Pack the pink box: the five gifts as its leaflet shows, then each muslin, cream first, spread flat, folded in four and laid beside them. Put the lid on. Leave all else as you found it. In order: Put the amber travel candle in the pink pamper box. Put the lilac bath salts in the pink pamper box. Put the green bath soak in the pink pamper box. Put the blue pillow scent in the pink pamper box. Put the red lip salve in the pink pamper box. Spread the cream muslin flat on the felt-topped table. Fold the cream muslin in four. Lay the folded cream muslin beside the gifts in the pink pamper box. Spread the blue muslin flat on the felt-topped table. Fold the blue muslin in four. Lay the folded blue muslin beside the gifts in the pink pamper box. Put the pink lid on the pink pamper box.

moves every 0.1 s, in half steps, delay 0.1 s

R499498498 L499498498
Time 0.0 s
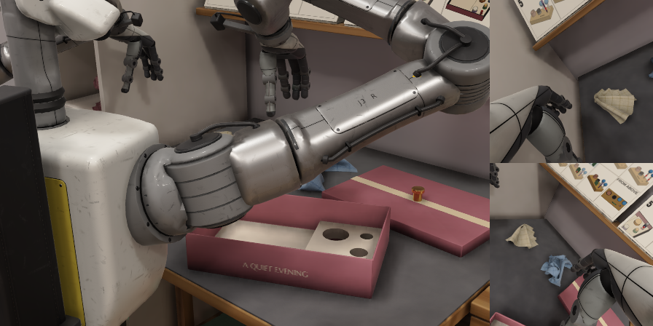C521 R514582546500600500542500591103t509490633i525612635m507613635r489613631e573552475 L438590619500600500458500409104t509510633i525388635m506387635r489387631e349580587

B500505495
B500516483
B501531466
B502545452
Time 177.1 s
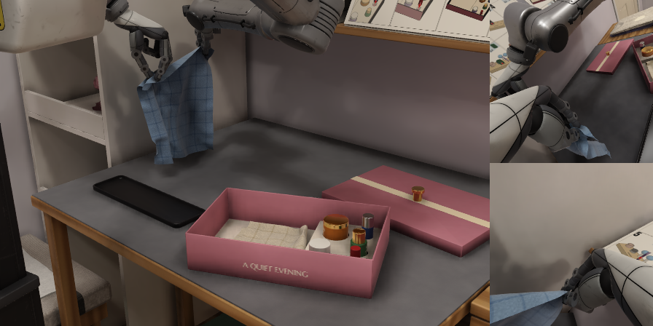C521 R474577643490594534474465590000t517543635i526554635m508552636r489546560e524540524 L447582603501600501404501472000t518455633i526441635m506442634r489454560e334539606

R535562474485506490500t502517494 L536562472498502501500t500492497
R551570466485506491500t502517494 L548570462t500492497
R560566459488504493500t502517494 L553566459500500500500t500492497
R561564457488504495500t502517494 L557562456t500492497
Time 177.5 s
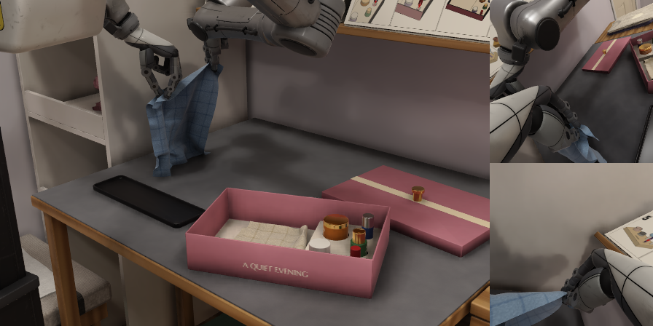C521 R481588639497597526475474594000t517543635i526554636m508552636r489546560e525542522 L453593599500600499404500473000t518455633i526441635m506442634r489454560e341548602

R561562455490504494500t502517494e522500474 L559560456t500492497
R561564455490504492500t502517494e520500474 L559560456t500492497
R563564456488504493500t502517494e517502477 L559560456t500492497
R561564457489502497500t502517494 L559558456t500492497
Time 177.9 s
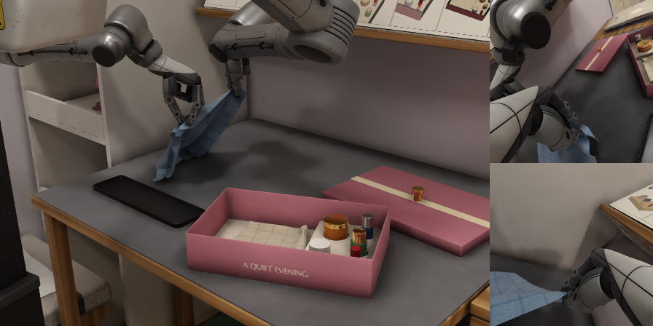C521 R494602630502598518477483596000t517543635i526554636m508552636r489546560e530543515 L465606591500600499404500473000t518455633i526441635m506442634r489454560e353560595

R561562457491502498500t502517494 L557556456t500492497
R561560457491502498500t502517494 L555552457t500492497
R561560457492502500500t502517494 L555550457t500492497
R559562457494502502500t502517494 L555548459t500492497
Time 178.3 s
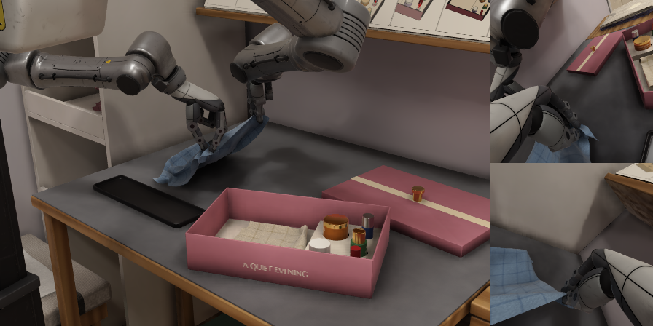C521 R507615621504599511479490597000t517543635i526554636m508552636r489546560e533545509 L477618582500600500404500473000t518455633i526441635m506442634r489454560e366568587

R560560459494502502500t502517494 L554548461t500492497e559520464
R560560459494502502500t502517494 L554548461t500492497e559516464
R549558466494502502500t502517494 L543548468t500492497e549514464
R529552478492502502500t502517494 L523548479t500492497e527514470
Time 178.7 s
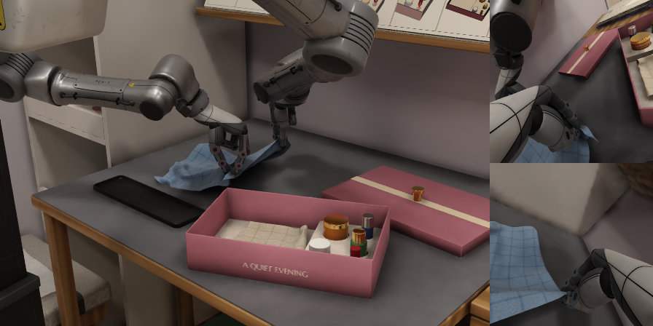C521 R520629613503600506480494598000t517543635i526554636m508552636r489546560e535545505 L489629574500600500404500473000t518455633i526441635m506442634r489454560e378573579

R510542491493502504500t502517494 L504544493t500492497e511510480
R503532497495500503500t502517494 L498540499t500492497
R507522494496500501500t502517494 L505528495t500492497
R517510485t502517494 L519512485t500492497
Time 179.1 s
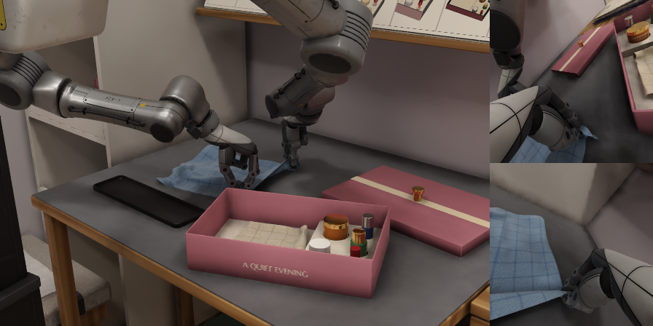C521 R525639610500600502481498598000t517543635i526554636m508552636r489546560e533545508 L493639572500600500404500473000t518455633i526441635m506442634r489454560e381575574

R518502483t502517494 L522502482t500492497
R513500486t502516494 Lt500492497
Rt502516494 L503498495t500492497
Rt502516494 Lt500492497
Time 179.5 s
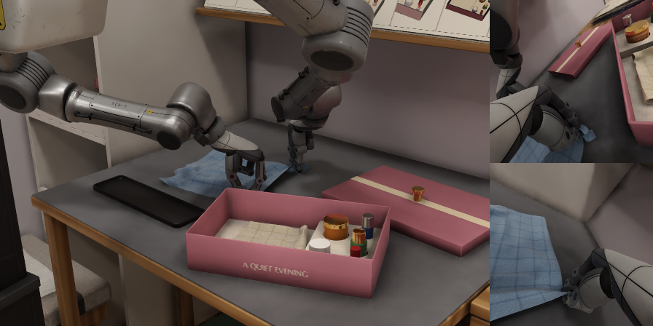C521 R528640608500600501481499598000t517543635i526554636m508553636r489546560e534544508 L496641569500600500404500473000t518455633i526441635m506442634r489454560e385576572

Rt502516494 Lt500492497
Rt502516494 Lt500492497
Rt502517494 Lt500492497
Rt502517494 L496498501t500492497
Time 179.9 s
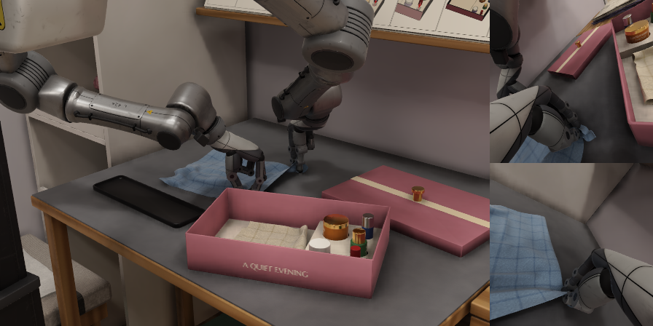C521 R528640608500600501481499598000t517543635i526554636m508552636r489546560e535544508 L496640569500600500404500473000t518455633i526441635m506442634r489454560e385576572

Rt502516494 Lt500492497
Rt502516494 Lt500492497
Rt502516494 Lt500492497
Rt502517494 Lt500492497
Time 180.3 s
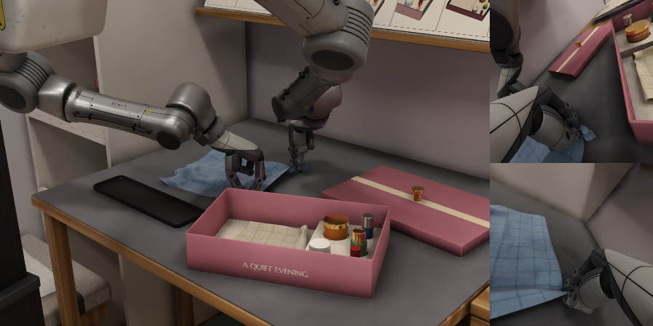C521 R528640608500600501481499598000t517543635i526554636m508552636r489546560e535544508 L496640569500600500404500473000t518455633i526441635m506442634r489454560e385576572

Rt502516495 Lt500493497
R495500495t501511496i499496498m499497497r500500502 L500500500t500497498i499502499m500501499r500501502
R496500491t499498498i500507500m499508499r500499506 Lt498506500i500495500m500493500r501503506
R495500489t498488499i499510499m499515499r500496508 Lt498513501i500489500m501488501r500502507
R494500487t498486500i499515501m500517500r500497508 L498500501t497514502i500489501m500488502r500501506
R495500489t498488501i499515500m500513501r500499506 Li500492501m500493501r500500506
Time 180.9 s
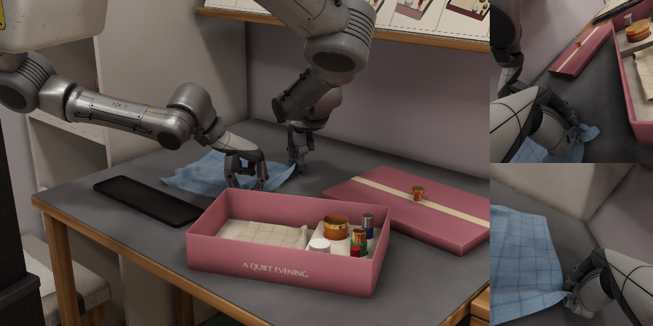C521 R528641606500600501481499598007t517538634i525561635m507563635r489543567e535545506 L496641569500600500404500473012t516463633i526434635m507434635r489456566e385576572

R497500490t500500501i500509500m500501500 L498500501t499503501i500497501m500499501
R497500490t500500501i500509499m500500501 Lt499505500i500495500m500497500
R499500488t499496500i500509500m500503500 Lt499509500i500491500m500494500
R501500487t498489499i500507500m500508500 L498502499t498514500i500486500m500489500
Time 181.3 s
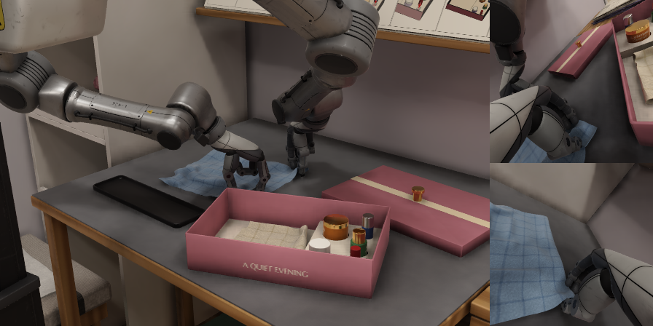C521 R528640604500600501481499598021t516534634i525573634m507569636r489544571e536545504 L496641569501600500404500473023t515468634i525429635m507430635r489456571e385576572

R502500485t497484499i501506501m500510500 Lt497517500i500484500m500485500
R502498485t497482499i501505501m500510500 L499500496t498515499i500486500m500487500
R502498485t499491500i500499501m500502500 Lt499508499i500494500m500494500
R502496485t500498500i500499500m500502500 L497496497t499507499i500501500m500494500
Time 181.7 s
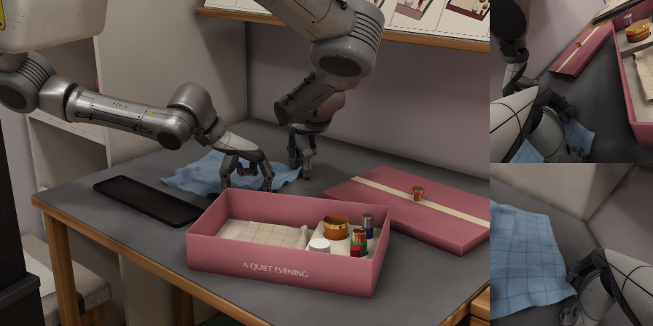C521 R529640602500600501481499598048t513517633i526582636m507581635r489544571e537545502 L497641569500600500404500473055t513484634i525411635m507415635r489456571e385576572

R502492485t500501501i500502500m500504500 L498492499t499506500m500494500
R502480483m500505500 L498480499t500497500i500501500m500499500
R503468481 L498468501t501488500i500502500m500506500r500500498
R503460481 L498462501t502482500i500504500m500509500r500500497
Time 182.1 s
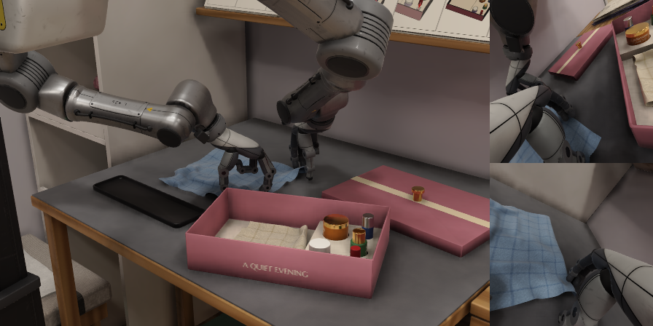C521 R530638599501600501481499598051t513516634i526584636m507584635r489544571e539545498 L496638569500600500404500473058t513487633i525414635m507412635r489456571e385576572

R503460481t500501500e527470485 L498460501t500500501i500501500m500500501r500500501
R501462481e526470487 L499460502t499503500i500501500m500500501
R502464477t500501500i500499500m500499500e522478480 L493462506t499506500m500499500
R500474461502512501500t500501500 L469466523501496498500t500502500
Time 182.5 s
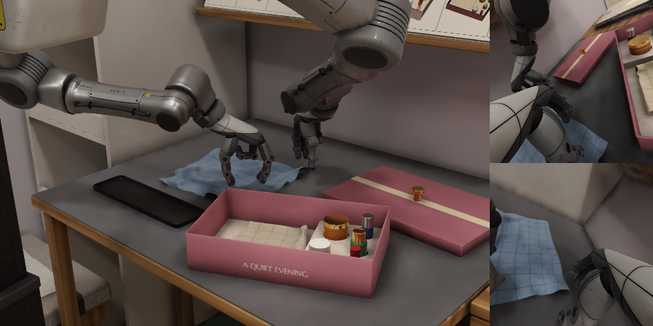C521 R531630595501600501481499598051t513517634i526585636m507585635r489544571e545540493 L497630570501600500404501473049t513481634i525416635m507416636r489456571e384574575

R497484441504524501500 L439470543503494495500e437492529
R493490427506532500500 L419472554503492495500e418488534
R493490427508534498500 L416470559503492495500
R495494427508534498500 L419474561501492496500
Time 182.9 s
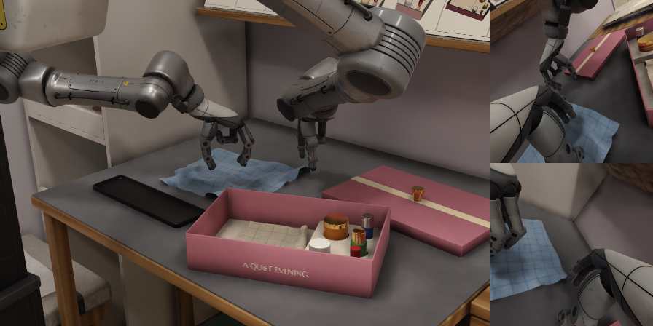C521 R531627583501600504498496600050t513518634i526584636m507584635r489544571e545546476 L484624579504600502405504468050t513482634i525416635m507417635r489456572e373573580

R498494428508534498500 L421474560501492496500
R498494428508534500500 L419474561502492493500
R495494427508534500500 L421474560502492493500e416472520
R495492427508534498500 L418474559503492495500e419466521
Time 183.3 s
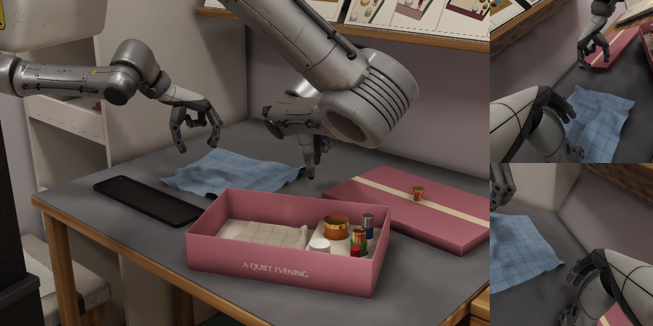C521 R531625568502599510522490597050t513518634i526584636m507584635r489544571e537556456 L468618591508600504407509463050t513482634i525416635m507417635r489456572e355569584

R496494431506534498500 L418474559501492496500
R498496453504522499500 L420474558501492496500
L424476557503492495500
R499500498499502498500 L450482538
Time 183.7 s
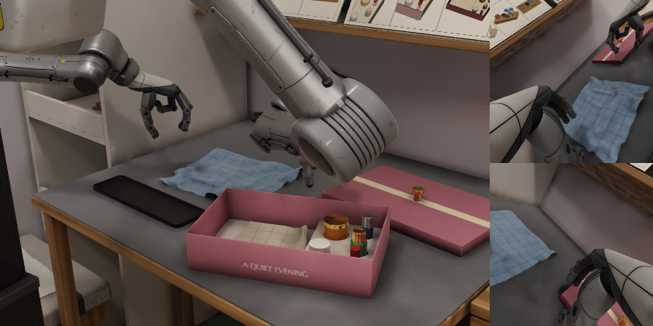C521 R531624557505599513540486591050t513518634i526584636m507584635r489544571e528562441 L452613603512599505410513458050t513482634i525416635m507417635r489456572e337562587

L479494516
hold
R499500496
hold
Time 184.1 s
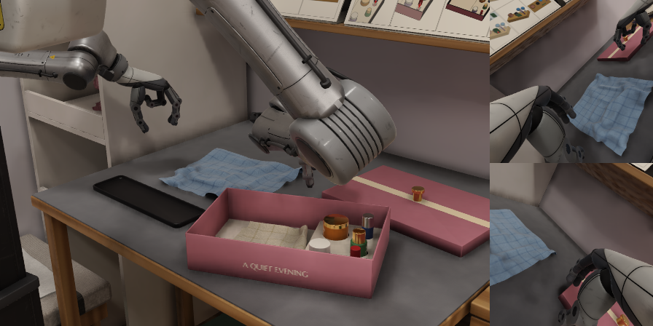C521 R531624557506599513540486591050t513518634i526584636m507584635r489544571e527563441 L447612607512599506411514457050t513482634i525416635m507417635r489456572e331559587

hold
R496498499
L499498496
hold
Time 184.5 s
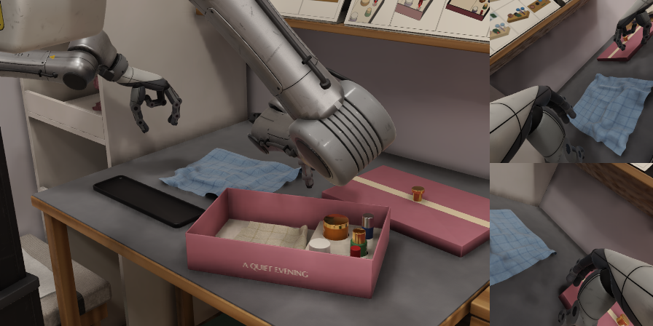C521 R531624557506599513540486591050t513518634i526584636m507584635r489544571e527563441 L447611607512599506411514457050t513482634i525416635m507417635r489456572e331559587

R498498499
hold
hold
R464502512500508492500t500497500i500503500m500503500e468530519 L519528485504498491500t499503500i500497500m500496500
R430506527500518484500t499495500i500505500m500505500e431560537 L538560471508498483500t499505500i500495500m500495500
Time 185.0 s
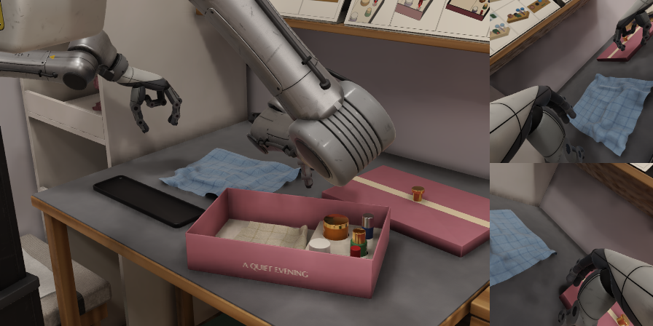C521 R531624557506599513540486591050t513518634i526584636m507584635r489544571e527563441 L447611607512599506411514457050t513482634i525416635m507417635r489456572e331559587

R412508534501522479500e408574551 L546576463509500481500
R411506532500522477500e405566556 L542568464509500481500
R412506534500522477500e404558560 L528546474
R412506534501522479500e405548564 L510518489503500495500
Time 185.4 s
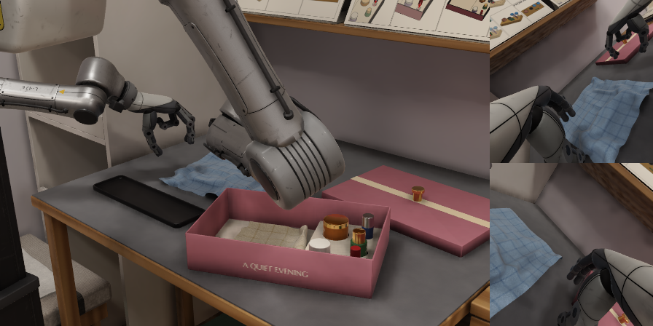C521 R516625563520597511550480584059t512513634i526588636m507589635r489544571e511576449 L457624601524596512413526458059t512487634i525411635m507412635r489456572e337572571

R414508533499522480500e406540568 L499502498501500498500
R417512532499520480500e412530567 L499504498
R445532521500512485500e444516546 L499526498
R479552506e477506521 L499550498
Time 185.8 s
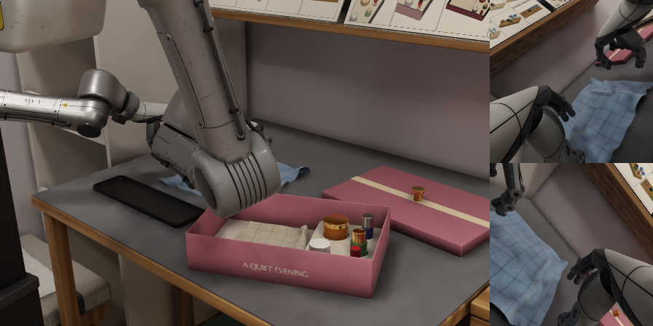C521 R499627569536593507559472576059t512513634i526588636m507589635r489544571e491584462 L458627600526596513414529458059t512487634i525411635m507412635r489456572e338574567

R499554498e496502507 L501554498
R503542497e497500505 L503540497
R501526498e499498504 L499524498
R499512496 L497512497
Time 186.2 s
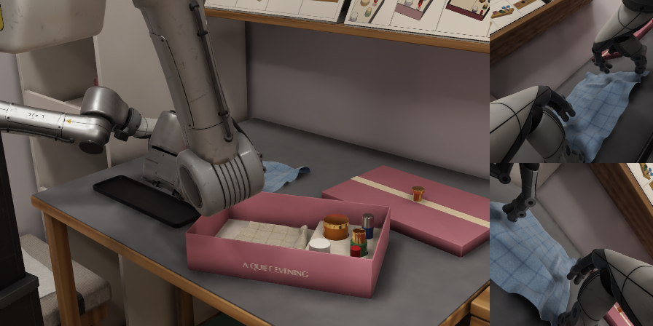C521 R497638570538592506560470575059t512513634i526588636m507589635r489544571e488585465 L458637600526596513414529458059t512487634i525411635m507412635r489456572e341577563

R499510490 L488508495
R500508484 L481506491
R501508473 L469504485
R501506467t499493500 L462502481t499508501
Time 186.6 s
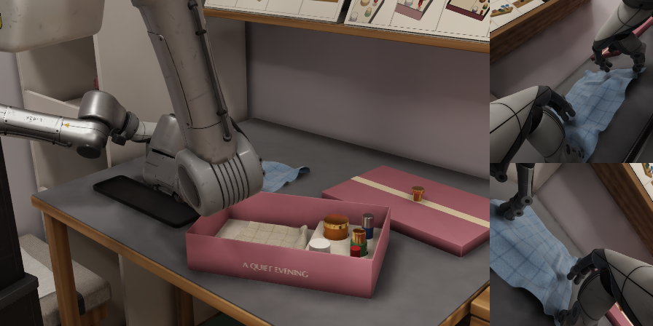C521 R496638569538592506560471575054t513518634i526588636m507589635r489544571e488585464 L456638599526596513414529458054t513481633i525411635m507412635r489456572e340577561

R500500469t498490500 L466496482t498509501
R501486479t498488501 L480484487t498510501
R501454489t498490500 L492452494t499509500
R508424498501500502500t500501500i500499500m500498500e514496492 L499424502500498500500t500499500i500502500m500501500e480474542
